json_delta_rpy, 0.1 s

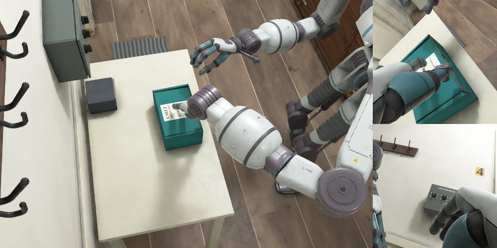R 588 -11 192, 76 51 -40, 44 6 90, 38, tips 21 29 153, 30 87 155, 5 88 155. L 647 249 144, 15 31 -94, -26 93 27, 57, tips 88 -108 106, 47 -180 115, 8 -190 126. Base. Camera 713 953 1331, -4 -53 -85, -100 6 1

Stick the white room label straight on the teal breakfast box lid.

{"left": {"position": {"x": -0.7, "y": -0.6, "z": 0.6}, "rotation": {"roll": 0.0, "pitch": -0.7, "yaw": 0.2}, "grip": 0.49}}
